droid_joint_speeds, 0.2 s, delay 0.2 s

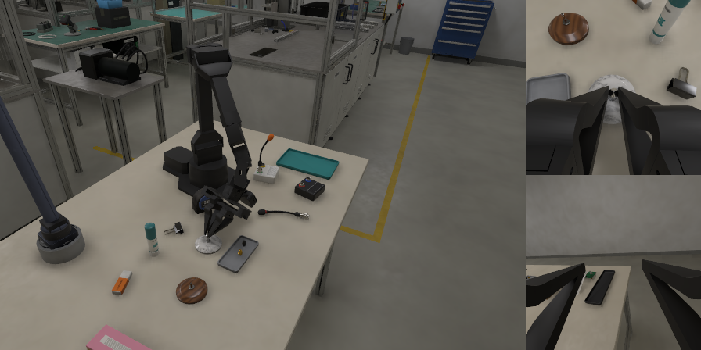R joints -77 -27 143 78 101 68, 281 -555 271, 88 47 -9, 46 -88 -10, 66. L joints 21 -2 143 61 44 59, 273 254 41, -4 -64 -77, -100 8 -1, 11. Camera 771 -227 667, -48 69 -54, 80 60 5

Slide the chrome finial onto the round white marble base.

[0.00, 0.00, 0.00, 0.00, 0.00, 0.00, 0.00, 0.00, 0.02, 0.00, 0.00, 0.00, -0.01, 0.91]
